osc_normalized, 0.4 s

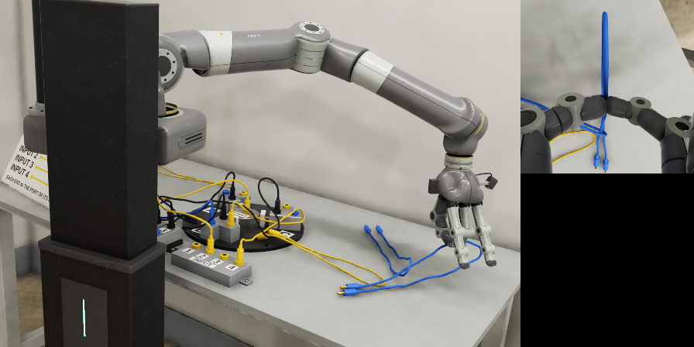R 327 -627 101, -5 -6 -100, -78 -62 8, 0, tips 0 -12 159, 30 106 171, 0 7 161, -30 102 174. Base. Camera -1023 -729 636, 88 38 -30, 41 -91 6

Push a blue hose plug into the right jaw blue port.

[-0.041, 0.053, 0.451, -0.226, -0.201, 0.014, 1.00, 0.000, -0.001, 0.000, 0.000, -0.022, 0.011, 0.000, 0.001, 0.001, 0.000, 0.003, -0.004, 0.000, 0.000, 0.000]
